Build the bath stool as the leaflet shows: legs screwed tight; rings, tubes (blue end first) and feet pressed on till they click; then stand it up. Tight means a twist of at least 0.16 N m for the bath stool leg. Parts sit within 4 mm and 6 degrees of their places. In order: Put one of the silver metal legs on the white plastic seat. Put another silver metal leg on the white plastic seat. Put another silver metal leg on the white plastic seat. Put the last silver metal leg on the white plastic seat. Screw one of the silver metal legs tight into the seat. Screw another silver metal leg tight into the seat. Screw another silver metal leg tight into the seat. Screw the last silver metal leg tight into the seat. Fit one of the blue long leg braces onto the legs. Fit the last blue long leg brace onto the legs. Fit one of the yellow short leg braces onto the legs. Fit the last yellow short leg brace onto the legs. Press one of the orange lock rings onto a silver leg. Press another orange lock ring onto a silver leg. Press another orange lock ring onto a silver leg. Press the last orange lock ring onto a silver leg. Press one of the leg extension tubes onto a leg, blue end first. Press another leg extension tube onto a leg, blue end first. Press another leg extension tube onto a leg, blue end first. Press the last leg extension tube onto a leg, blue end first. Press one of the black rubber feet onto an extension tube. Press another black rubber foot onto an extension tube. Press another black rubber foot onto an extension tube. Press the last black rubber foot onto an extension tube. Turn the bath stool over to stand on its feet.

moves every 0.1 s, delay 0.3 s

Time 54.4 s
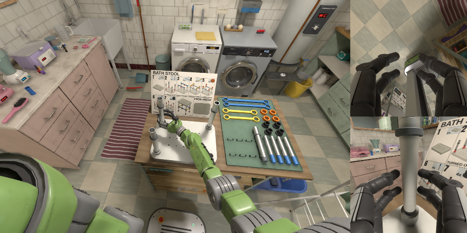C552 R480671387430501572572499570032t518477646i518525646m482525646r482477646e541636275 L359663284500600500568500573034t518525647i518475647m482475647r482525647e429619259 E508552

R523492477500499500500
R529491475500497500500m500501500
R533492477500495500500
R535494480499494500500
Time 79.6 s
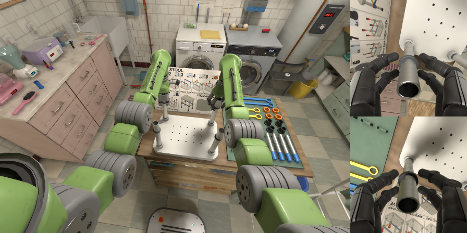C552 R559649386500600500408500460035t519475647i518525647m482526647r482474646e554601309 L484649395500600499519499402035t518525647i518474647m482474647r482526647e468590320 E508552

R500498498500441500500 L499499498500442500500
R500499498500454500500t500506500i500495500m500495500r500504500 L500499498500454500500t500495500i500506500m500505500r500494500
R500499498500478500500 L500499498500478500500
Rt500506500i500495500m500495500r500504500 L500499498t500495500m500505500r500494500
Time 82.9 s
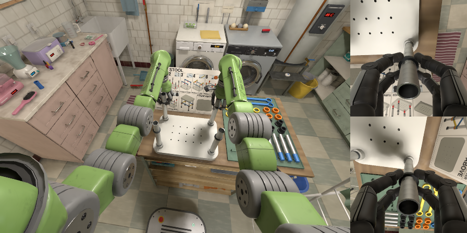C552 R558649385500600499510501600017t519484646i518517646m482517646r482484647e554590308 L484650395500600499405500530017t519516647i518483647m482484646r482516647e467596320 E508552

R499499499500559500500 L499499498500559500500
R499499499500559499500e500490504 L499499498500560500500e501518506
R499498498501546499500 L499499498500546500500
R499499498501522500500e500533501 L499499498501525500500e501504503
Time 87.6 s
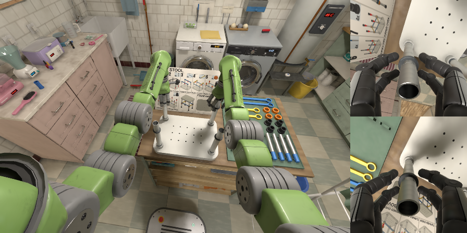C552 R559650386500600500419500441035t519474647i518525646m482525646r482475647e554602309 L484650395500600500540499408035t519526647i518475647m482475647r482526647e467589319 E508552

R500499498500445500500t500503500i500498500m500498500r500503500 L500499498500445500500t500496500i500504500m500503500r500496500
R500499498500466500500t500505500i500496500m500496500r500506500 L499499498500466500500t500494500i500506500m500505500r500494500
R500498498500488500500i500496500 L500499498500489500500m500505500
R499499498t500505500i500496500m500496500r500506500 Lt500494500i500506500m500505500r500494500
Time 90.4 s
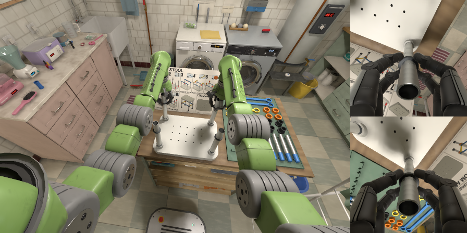C552 R559650385500600499466501594018t519484646i518517646m482518646r482484646e554592308 L484651395500600500401500486017t519516646i518483647m482483646r482517646e467595319 E508552

R500499497500559500500 L500499498501559500500
R500499497500559500500 L500498498501559500500
R500499498500560499500 L500499498500560500500
R500499497500559499500e500491503 L500499498500559500500e502519506
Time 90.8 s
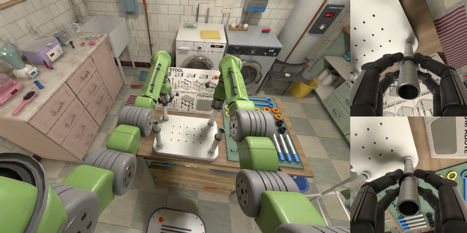C552 R559651385500600500551501586017t519484646i518517646m482518646r482484646e554587308 L484651395500600499427501568016t519516646i518483647m482483646r482517646e468598320 E508552

R500499497501555500500e500534501 L500498498501555500500e501516505
R500499498500535500500 L500498497501539500500
L500498497500514500500
L499498498500502500500t499496499i500509497m500508498r500492498
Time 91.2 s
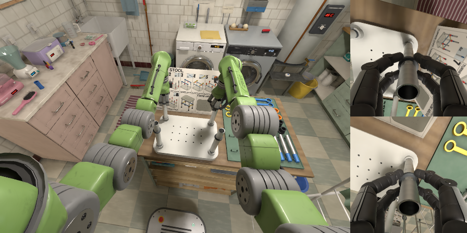C552 R559651385500600500600500506017t519484646i518517646m482518646r482484646e554588308 L484651395500600500515500599016t519515646i518483647m482482646r482517646e468605321 E508552

Lt499497499i501507497m501506498r501493498
hold
Rt499504498i500494498m500493498r500507497 Li500506498m500505498r500494498
Rt500502499i500498499m500498499r500502499 Lt500499500i500502500m500502500r500498500
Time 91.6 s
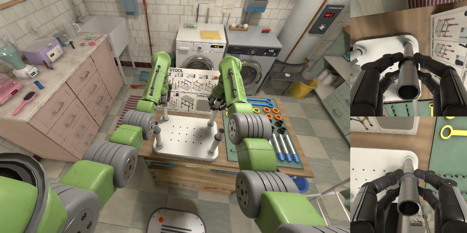C552 R559651385500600500600500494017t519484646i518517646m482518646r482484646e554591308 L484651395500600500528500596017t519516646i518483647m482482646r482518647e468605321 E508552

Rt500499500i500501500m500501500r500499500 Lt500501500i500499500m500499500r500501500
Rt500499500i500501500r500499500 L500499497i500499500m500499500r500501500
Rt500498500i500502500m500502500r500498500 Lt500502500i500498500m500498500r500502500
Rt500498500i500503500m500502500r500498500 Lt500502500i500498500m500498500r500502500
Rt500493500i500506500m500506500r500493500 Lt500507500i500493500m500494500r500505500
Rt499493500i500508500m500507500r500492500 Lt500509500m500494500r500507500
Ri500505500m500504500r500494500 Lt500507500m500496500r500504500
Ri500502500r500498500 Lt500502500
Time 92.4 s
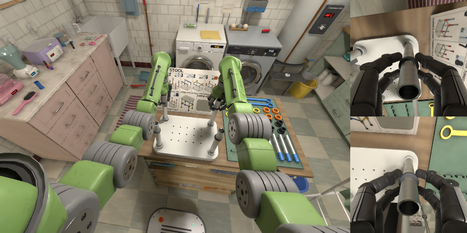C552 R559651385500600500600500494026t519480647i518521646m482521646r482480647e554591308 L484651395500600500527500596024t519520647i518480647m482478647r482521647e468605321 E508552

R500499498501496500500 L500498498500496500500
R500499498501476500500 L500498498500475500500
R500499498500453500500 L499499498500453500500
R500499498500443500500e500509504 L499500498500443500500
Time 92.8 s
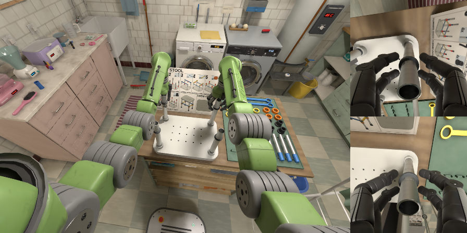C552 R559651385500600500600500495036t518474647i518526646m482526646r482474647e554591308 L484651395500600500527500596036t519526647i518475647m482474647r482526647e468605321 E508552

R500499498500441500500 L500499498500441500500
R499499498500441500500 L500498498500441500500
R499499498500441500500 L500499498500441500500
R500499498500441500500 L499500498500441500500
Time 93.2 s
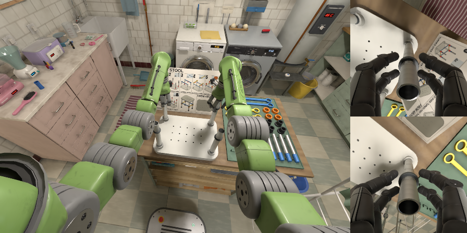C552 R559651385500600500580500560036t518474647i518526646m482525646r482475647e554594308 L484651395500600500459500591035t519526647i518475647m482474647r482526647e468604321 E508552

R500499498500441500500 L499498498500441500500
R500499498499441500500 L500498498500441500500
R500499498499441500500 L500499498500441500500
R500499498500441501500 L500499498500441500500
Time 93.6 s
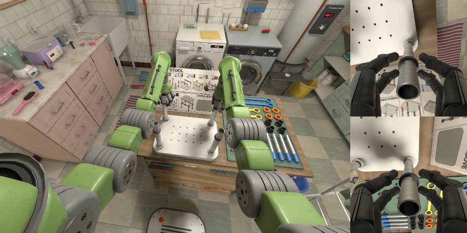C552 R559651385500600500504500600036t518474647i518526646m482525646r482475647e554597308 L484651396500600500403500525035t519526647i518475647m482474647r482526647e468602321 E508552

R500499498500441501500 L500499498500441500500
R500499498500441500500 L500499498500441500500
R499499498500441500500 L500499498500441500500
R499499498500441500500 L499499498500441500500
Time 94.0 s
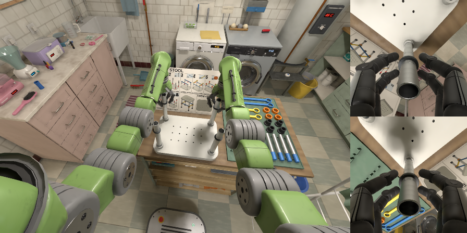C552 R559651385500600500417500556036t518474647i518526646m482525646r482475647e554600309 L484651395500600500427500432035t519526647i518475647m482474647r482526647e468598320 E508552

R500499498500441500500 L499499498500441500500
R500499498500441500500 L500499498501441500500
R500499498500441500500 L500499498501441500500
R499499498500441500500 L500499497500441500500
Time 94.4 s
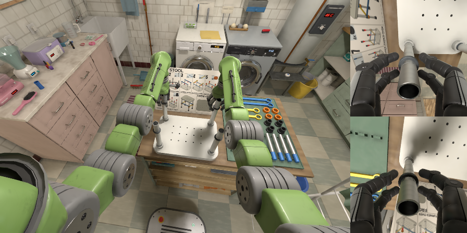C552 R559651385500600500402500482036t518474647i518526646m482525646r482475647e554601309 L484651395500600499496499400035t519526647i518475647m482474647r482526647e468594320 E508552

R499499497500441500500 L500498498500441500500
R500498498500441500500 L500498498500441500500
R500499498500445500500t500503500i500498500m500498500r500503500 L499499498500445500500t500497500i500504500m500503500r500496500
R500498498500465500500t500505500i500496500m500496500r500505500 L499499498501466500500t500495500i500506500m500505500r500494500
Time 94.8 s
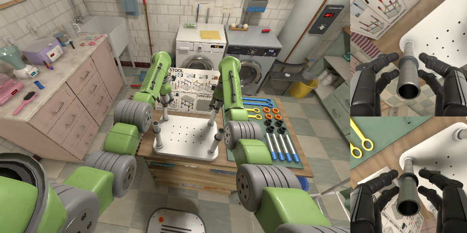C552 R558651385500600500462500407036t518474647i518526646m482525646r482475647e554603309 L484651395500600500583500443035t519526647i518475647m482474647r482526647e468588319 E508552

Rt500505500r500505500 L500499498501488500500t500495500m500505500r500494500
Rt500505500i500496500m500496500r500505500 L500499498500498500500t500495500i500506500m500505500r500494500
Rt500505500i500496500m500496500r500505500 L500499498t500495500i500506500m500505500r500494500
Rt500505500i500496501m500496501r500505500 Lt500495500i500506500m500505500r500494500
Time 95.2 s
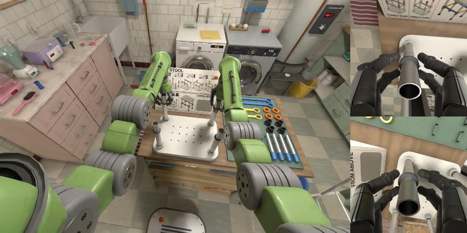C552 R559651385500600500515500401030t518478647i518524646m482523646r482478647e554604309 L484651395500600500600500493028t519522647i518478647m482477647r482522647e467584319 E508552

Rt500499500i500496501m500496501r500505500 Lt500499500i500501500m500505500r500499499
Ri500496500m500496500r500500499 Lt500497499i500505498m500503499r500494498
Ri500494500m500499500 Lt500494498i500510496m500508497r500489496
Rt500504499i500496498m500496498r500505498 Lt500490496i500515494m500512495r500484494
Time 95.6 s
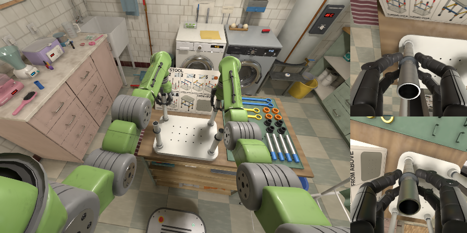C552 R559651385500600500514500401022t518482647i518520647m482519647r482482647e554604309 L484651395500600500600500493019t519518647i518482648m482482647r482518648e468584319 E508552

Rt500509498i500492497m500491497r500512497 Li500515494m500513495r500484494
Rt500509497i500491496m500490496r500513496
R500499498500504500500t500507498 L499499498500504500500t499492497
R500499498500524500500r500511497 L499499498500525500500
R500499498501546500500i500491497r500510497 L500499498500547500500
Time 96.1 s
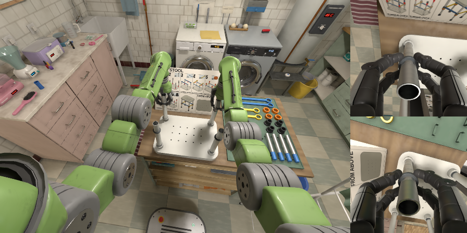C552 R559651385500600500514500401019t518482647i518517646m482517646r482483646e554604309 L484651395500600500600500493016t519516646i518484647m482483646r482516647e468584319 E508552

R500499497501557500500t500506498i500490497m500490497r500511497 L500499498500557500500
R500499497500560500500t500507497i500489496m500489496r500512496 L499499498500559500500
R500499498500560500500t500508497i500488495m500487495r500514495 L499499498500559500500
R500499498500559500500t500509497i500487495 L500499498500559500500
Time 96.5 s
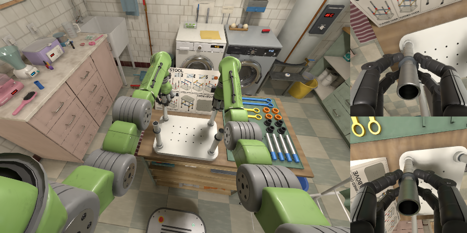C552 R559651385500600501458501409018t519483646i518517646m482516646r482483647e554603309 L484651395500600500579500439016t519516646i518484646m482484646r482516647e468587319 E508552

R500499497500559500500 L500499498500559500500
R500499497500559500500 L499499498500560500500
R500499498500559500500 L499499498500560500500
R500499497500559500500 L499499497500559500500
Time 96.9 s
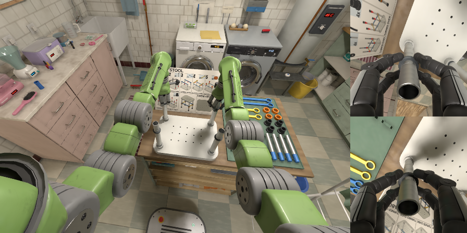C552 R559651385500600500406500466017t519484646i518516646m482516646r482484647e554601308 L484651395500600500513500401016t519516646i518484646m482484646r482516647e468590319 E508552

R500499497500559500500 L500499498500559500500
R500499497500559500500 L500499498500559500500
R499499497500559500500 L500499498500559500500
R499499497500559500500 L499499498500559500500
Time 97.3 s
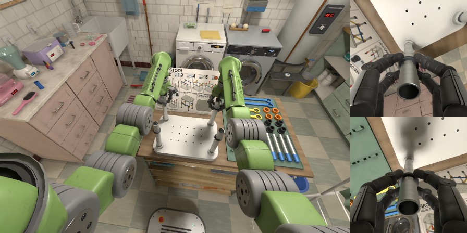C552 R559651385500600500415500552016t519484646i518516646m482516646r482484647e554598308 L484652395500600500431500428016t519516646i518484646m482483646r482516647e467594319 E508552

R499499497500559500500 L499499498500559500500
R499499498500560500500 L500499497500559500500
R499499498500559500500 L500499497500559500500
R499499497500559500500t499507497i501488495r501514494 L499499498500559500500
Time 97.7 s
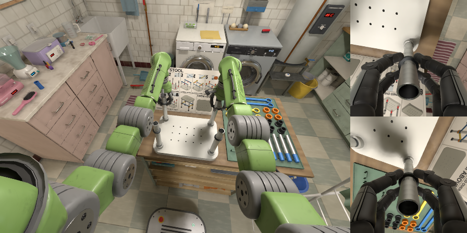C552 R559651385500600500487500599016t519484646i518516646m482516646r482484647e554593307 L484652395500600500400500509016t519516646i518484646m482483646r482516647e468597319 E508552

R499499497500559500500 L500499498500559500500
R500499498500560499500 L500498498500560500500
R500499498500560499500 L499498497500560500500
R499498498501556499500t500509497i501489496m501487495r501512496e500491504 L499498498500556500500e501518505
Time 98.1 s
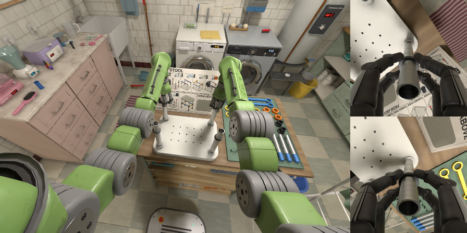C552 R559652385499600500569501572017t519484646i518516646m482517646r482485646e554588307 L484652395500600500444500583016t519515646i518483647m482484646r482516647e468599320 E508552

R498498499501535500500i501487496m501491497r501507497e500536501 L500499499501535500500e501516506
R499498501501513500500i501485495m501497499r501501499 L500499498501519500500
hold
hold
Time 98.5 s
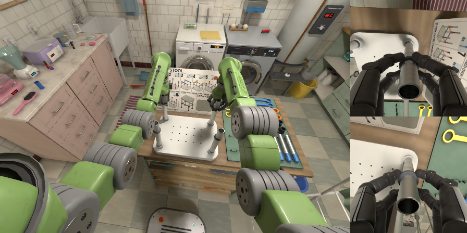C552 R559652386500600500600500497024t519480647i518520647m482511644r482491644e554588308 L484652396500600500523500597011t521513645i518486646m482485646r482518647e468606322 E508552

hold
Rt500510497i501488496m501497499r501501500 Li500511496m500510496
Rt500503499i500496499m500499500 Lt498500499i500506497m500505497r500489495
Rt500499500i500501500m500501500r500499500 Lt498508501i500495500m500496500r500499498
Rt500499500i500501500m500501500 Lt498514501i500488501m500489501r500507499
Rt500498500i500502500m500502500r500497500 Lt498514501i500487501m500488501r500507499
Rt500498500i500502500m500503500r500497500 Lt498511501i500490501m500490501r500507500
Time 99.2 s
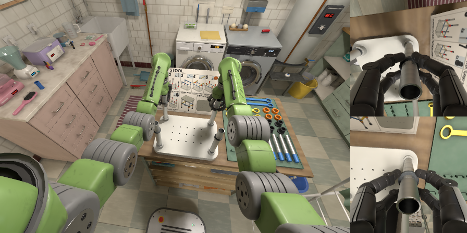C552 R559652385500600500600500495024t519480647i518519647m482512645r482491644e554593308 L484652396500600500527500596010t521512645i518486646m482485646r482519647e468606321 E508552

Rt500495500i500505500m500509501r500491501 Lt499503500i500496500m500496500r500504500
Rt500494499i500506499m500512501r500484501 Li500499500r500501500
Rt500497499i500504499m500510501r500482502 Lt500498500
Ri500501500m500506501
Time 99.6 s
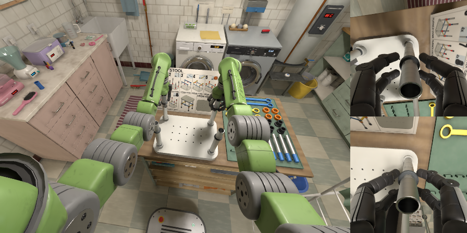C552 R559652385500600500600500494030t519477647i518522647m482514645r482489644e554593308 L484652396500600500528500596037t519527646i518474646m482474646r482526646e468606321 E508552

R500496498t500501500m500503501r500496501 L499496498
R500483497t500501500r500501500 L500482497
R500468497r500503500 L500466497
R500457497 L500455498
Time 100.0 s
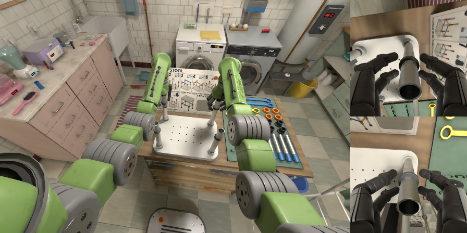C552 R559652385500600500600500494039t519472647i518527646m482525646r482472646e554593307 L484652395500600500528500596037t518527646i518473646m482473646r482527646e468606321 E508552

R499454498500498500500t500502500i500499500m500499500 L499453498499497500500t500499500i500501500m500501500r500499500
R499464498499489500500t500503500i500495499m500496499r500503500 L499464497499487500500t500497499i500505499m500505499r500495499
R499478496499478500500t500507498i500490497m500490497r500508498 L499478495499476500500t500499500i500501500m500501500r500499500
R500488495499467500500t499500500i500500499m500501500r500501500 L499488493499465500500t500497499i500504499m500504499r500496499
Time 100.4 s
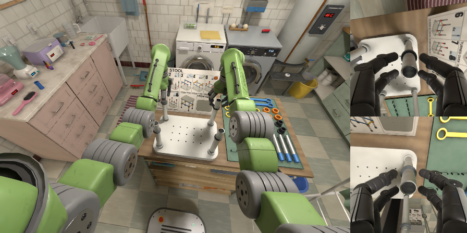C552 R559640385500600501600500494038t519473647i518527647m482526647r482473646e554587307 L484640395500600501528499596037t518526646i518473646m482473646r482527646e468602323 E508552

R500493494499460501500i500503501m500503501r500499501 L499493492500458500500t500501501i500499501m500499501r500501501
R499497493500457501500t500497501e501512502 L499497490500455500500
R499498492500456500500 L500497490500455500500
R499499491500455500500 L499498490499455500500i500499500
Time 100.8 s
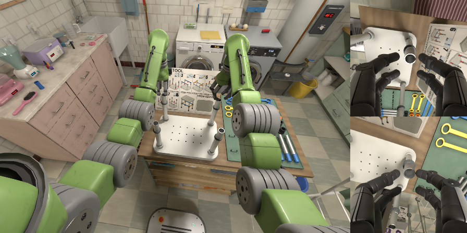C552 R558629385500600500597500525026t519478646i518520645m482520645r482478645e554581308 L484629395500600500494500600033t518524646i518476646m482476646r482524646e469593323 E508552

R499498491500455500500 L498499490499454500500
R499498492499456500500 L498499490500454500500
R498499492499456500500 L499499490500454500500
R498500491499456501500 L499499490499455500500
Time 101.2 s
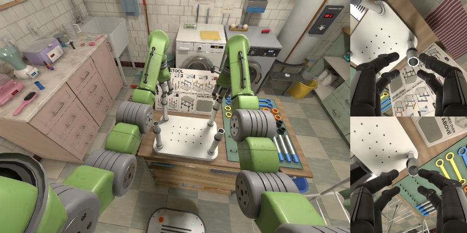C552 R558629382500600500561500580034t519475646i518525647m482525647r482475647e554586307 L484629391500600500433500574035t518526647i518475647m482475647r482525647e468592320 E508552

R499500491500456501500 L499499490499455500500
R500500491500456500500 L499500490500455500500
R499500491500455500500 L499500489500454500500
R498500491500455500500 L499500489500454500500
